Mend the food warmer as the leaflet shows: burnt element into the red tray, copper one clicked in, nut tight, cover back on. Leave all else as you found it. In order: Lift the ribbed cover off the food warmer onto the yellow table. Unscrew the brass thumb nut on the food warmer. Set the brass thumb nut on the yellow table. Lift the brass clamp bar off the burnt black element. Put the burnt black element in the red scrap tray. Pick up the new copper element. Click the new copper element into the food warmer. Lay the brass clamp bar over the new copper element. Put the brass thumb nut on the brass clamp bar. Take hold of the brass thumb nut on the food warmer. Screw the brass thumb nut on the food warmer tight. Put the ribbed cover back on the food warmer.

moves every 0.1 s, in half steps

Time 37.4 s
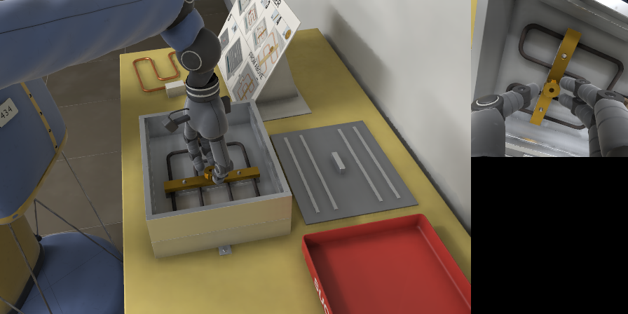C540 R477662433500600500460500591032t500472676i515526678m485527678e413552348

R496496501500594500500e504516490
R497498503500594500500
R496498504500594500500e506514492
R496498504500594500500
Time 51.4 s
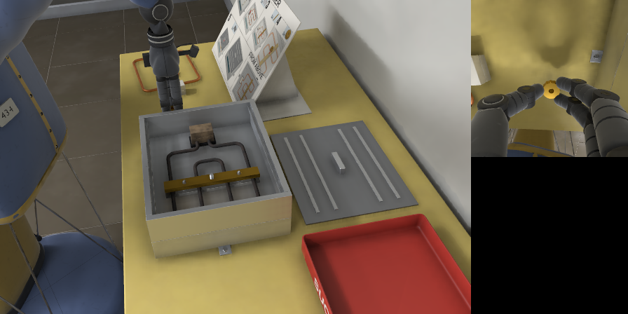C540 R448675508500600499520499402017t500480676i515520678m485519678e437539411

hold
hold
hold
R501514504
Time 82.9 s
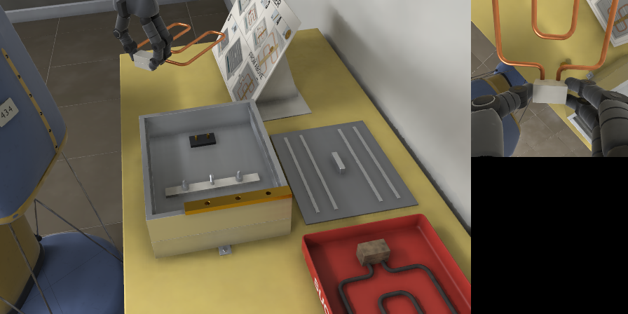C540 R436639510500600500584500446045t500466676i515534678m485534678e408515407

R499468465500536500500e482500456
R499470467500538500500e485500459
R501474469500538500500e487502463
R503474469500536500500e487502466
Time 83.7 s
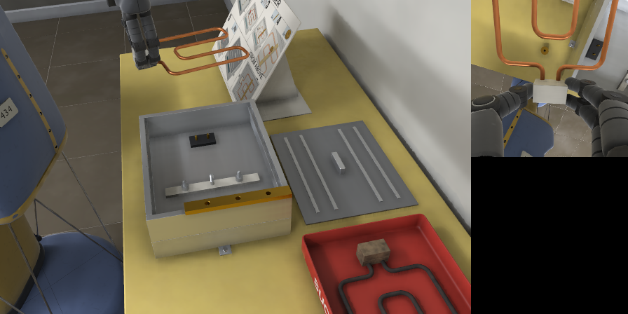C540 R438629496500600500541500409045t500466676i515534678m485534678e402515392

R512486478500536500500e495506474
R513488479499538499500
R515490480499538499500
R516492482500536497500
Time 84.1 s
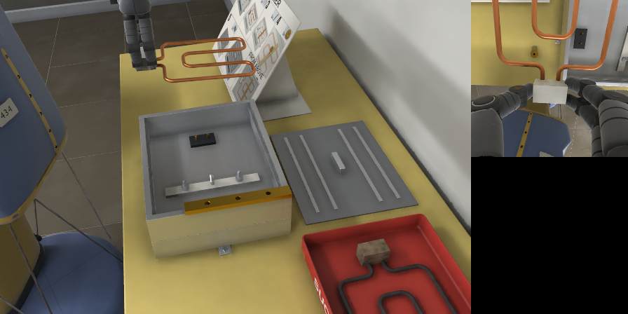C540 R441627490499600500513500401045t500466676i515534678m485534678e402517387

R519494482500536497500
R520494483499536499500
R520496486499538499500e503506492
R520498486499538499500e503506489
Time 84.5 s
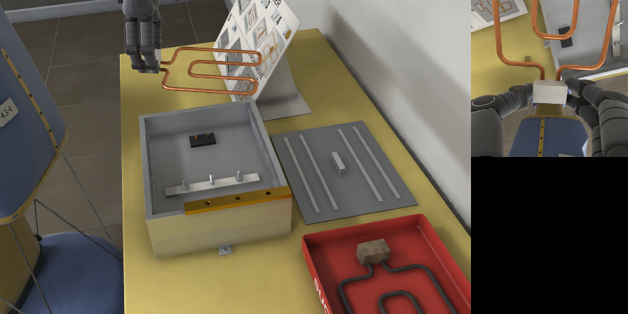C540 R446627486499600500485500401045t500466676i515534678m485534678e403519384

R520500486499536499500e506508489
R523502486500536497500e510510490
R524502488500538497500e510512490
R524502488499538499500
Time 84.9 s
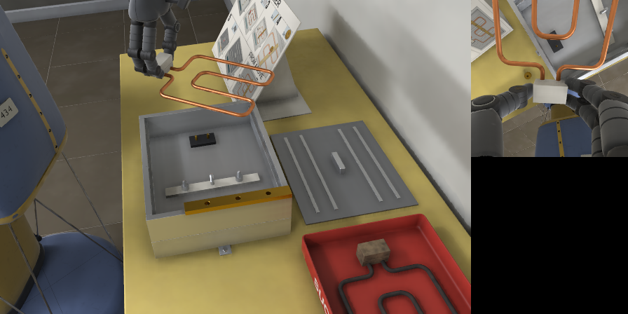C540 R451628483499600501457500410045t500466676i515534678m485534678e405521382

R524502488499536499500
R524502488497536497500
R524502488497538497500
R523502489499538499500
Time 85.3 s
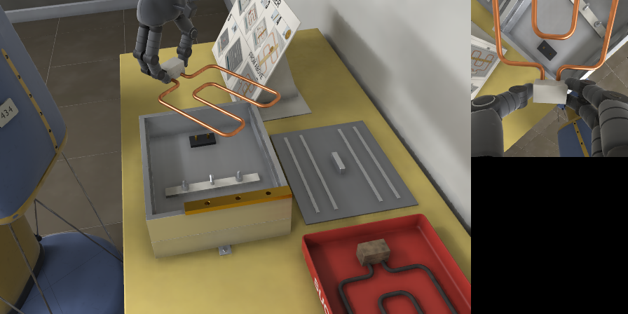C540 R457629479499600500433500426045t500466676i515534678m485534678e408524381

R523502489499536499500e510510493
R524502488499536499500e509508495
R524502488499538499500e510510493
R524502488497536497500e513512493
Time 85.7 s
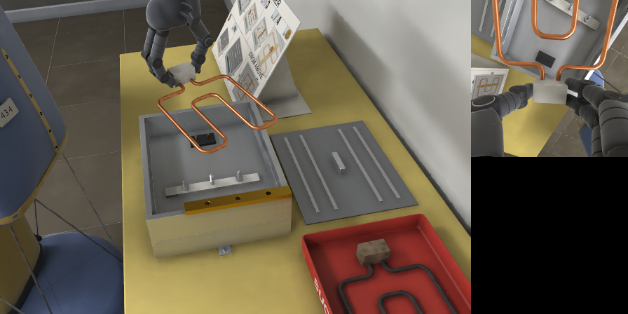C540 R463630476499600501415500448045t500466676i515534678m485534678e410526379

R524506488497536497500e514512495
R523514489499536499500e516514493
R521532491499534499500e524524491
R519552490499530499500e534534489
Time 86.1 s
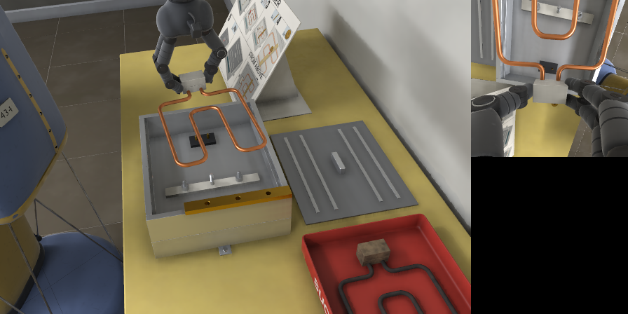C540 R468635473500600500404500472045t500466676i515534678m485534678e414530378

R511576495499518499500i500470490e541540491
R504590499499506499500e545544492
R499578501e538538496
R497552503e526526498
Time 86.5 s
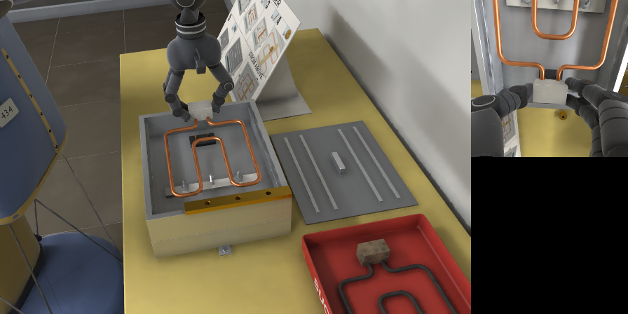C540 R471653472500600500402500481045t500466676i515534678m485534678e423539376

R494524503e514514497
Re506506497
hold
hold
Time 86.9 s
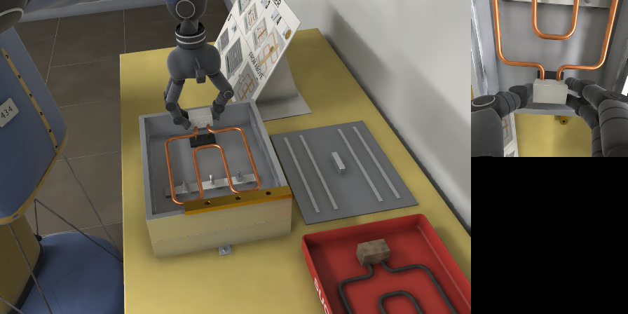C540 R470656472500600500402500480045t500466676i515534678m485534678e425540376

hold
hold
R497516503493502501500
R497534503490502501500
R499534504492500500500
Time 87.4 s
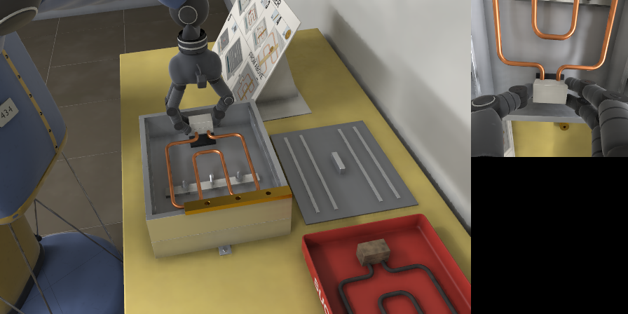C540 R470662472499600497402499481045t500466676i515534678m485534678e428541379

R499524501e514508512
R496520501497500500500e511508506
R496518501e511510503
R499510501e507508499
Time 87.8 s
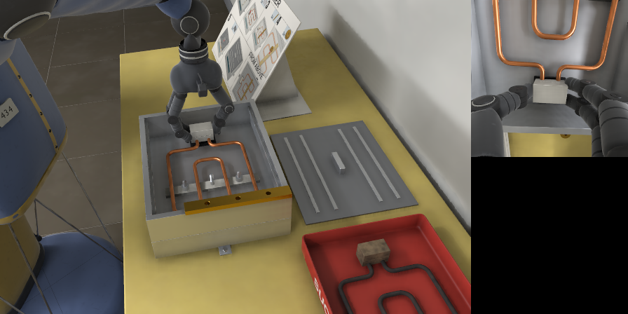C540 R470667472499600495402498481045t500466676i515534678m485534678e430543381

Re503504497
hold
hold
R499506501
R499514501
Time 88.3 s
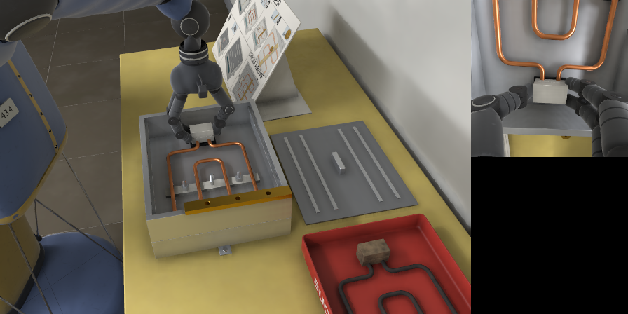C540 R470667472499600496402498481045t500467676i515534678m485534678e431544380

R499518501
R499524501
R499524501
hold
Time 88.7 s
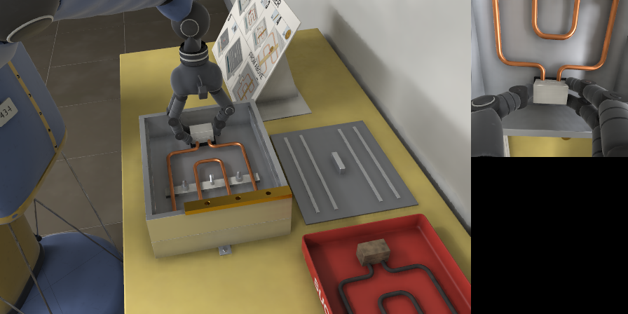C540 R470668472499600495402498481045t500467675i515535678m485535677e432544381

hold
R497514500
R497504500
R497496500e497496497
R499490501e494494497
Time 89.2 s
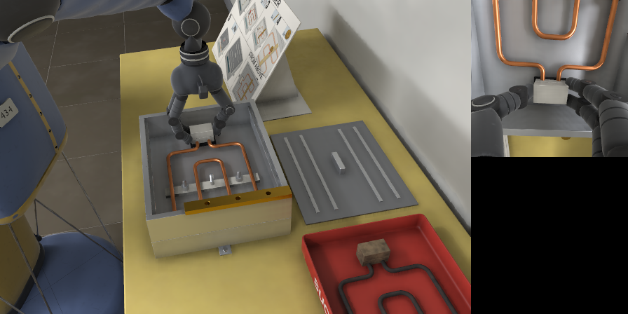C540 R470668472499600495402498481045t500467675i515535678m485535677e431544381

R499490501e496496499
Re497496497
hold
R499490501
R499492501500500500500t500527490i500477493m500477494
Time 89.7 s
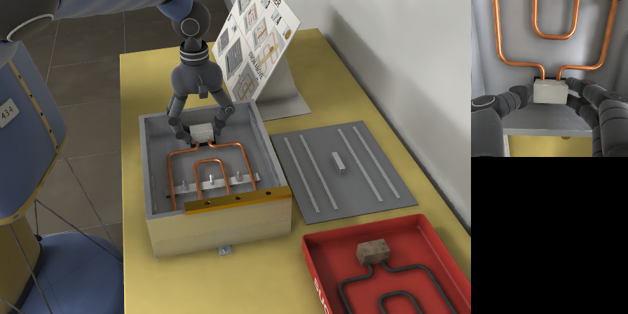C540 R470667472499600495402498481045t500467676i515535678m485535678e431544381

R499494501t500510498i500492499m500492499
Rt500499500i500501500m500501500
R499496501t500498500i500502500m500502500
Rt500497500i500503500m500503500
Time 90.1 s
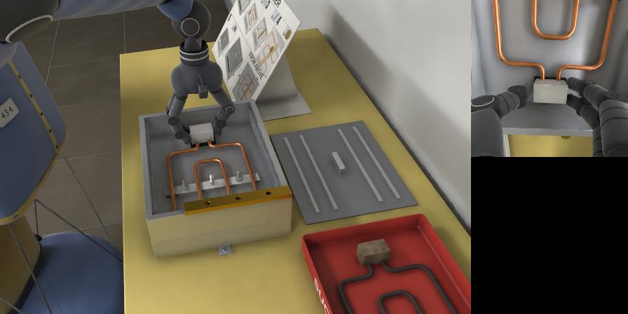C540 R470667472499600496402498481050t500464676i515537679m485537678e431544380

Rt500497500i500504500m500503500
Rt500492500i500506500m500507500
Rm500505500
R497494503t500504500i500494499m500495500
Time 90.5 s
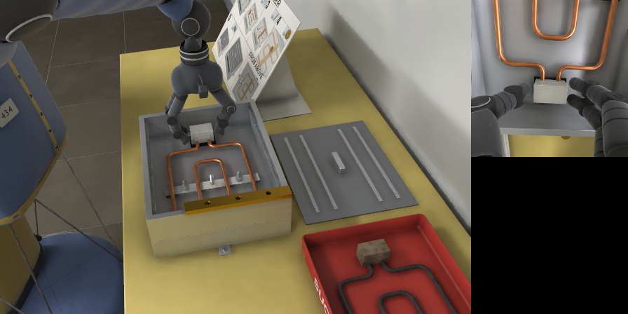C540 R470667472499600496402498481062t500458676i515542679m485542678e431544380

R497474503t500511500i500487499m500488500
R499448501m500488500e476474498
R500420497500496500500t500507499i500494499m500495499e462460495
R503402489500490500500t500521493i500482495m500482495e452456491
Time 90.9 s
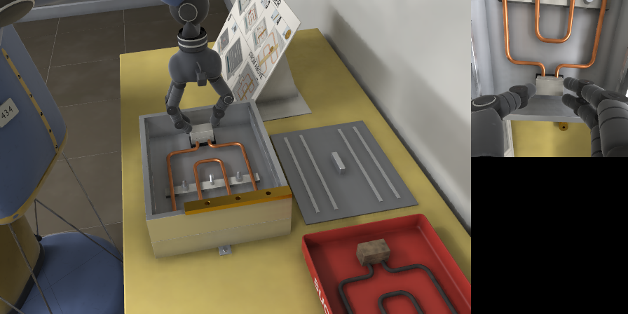C540 R470657472499600496402498480041t500468676i515531678m485531678e425538380

R511412468500476500500t500532488i500475492m500475492e448464478
R518432444501460501500t500496502i500503501m500502501e450476468
R524460424501446504500i500512504m500511504e456488457
R527482410500438503500e460496453
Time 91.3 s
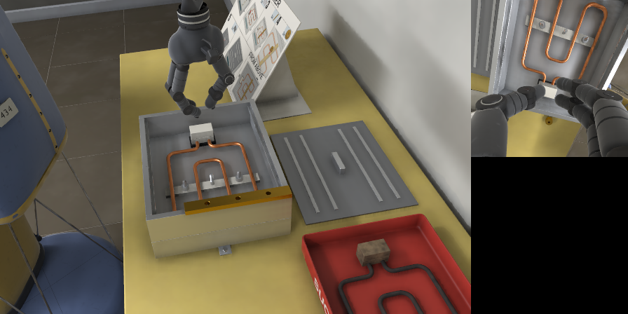C540 R474642460499600497412498453025t500477675i515524676m485524677e414532373

R532494406501434501500e461502451
R532496406501432501500e464502454
R529498406500434500500e468502458
R529496406500434500500t500499500e468502461
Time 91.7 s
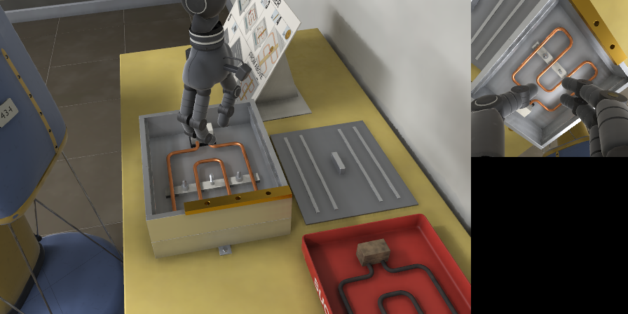C540 R481642438499600499445498416037t500470676i515529678m485529678e405532362

R529496409500434500500e470504465
R530498404500432500500e471504470
R530496407499434499500e475502474
R527498413499436499500e479506476
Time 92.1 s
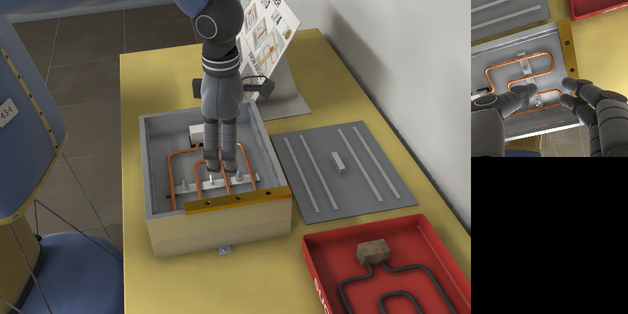C540 R487642417499600500493500400038t500469676i515529678m485529678e398533355

R521508435499452499500e495520472
R512516461499472499500e511534468
R505512485499488499500e512526478
R500502500
